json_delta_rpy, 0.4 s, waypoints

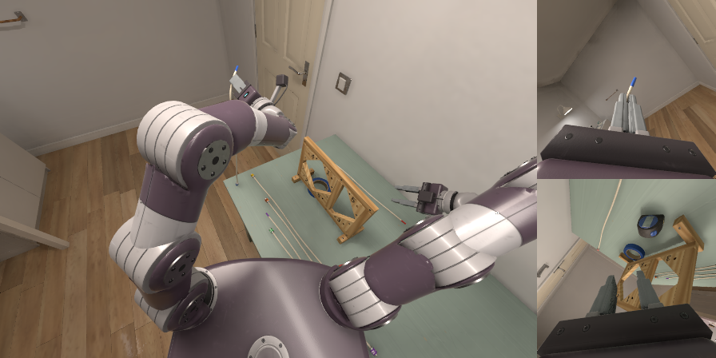R 370 -460 236, 59 47 -66, -81 29 -52, 36. L 570 89 533, 83 54 13, 41 -43 -80, 4. Base. Head 0 54. Camera 15 -3 821, 59 0 -81, 0 -100 0

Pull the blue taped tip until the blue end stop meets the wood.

{"right": {"position": {"x": 83.4, "y": 60.5, "z": -45.1}, "rotation": {"roll": -2.1, "pitch": -0.9, "yaw": 15.6}}, "left": {"position": {"x": -17.5, "y": -73.4, "z": -141.5}, "rotation": {"roll": 5.4, "pitch": 3.5, "yaw": -11.0}, "grip": 0.00}}
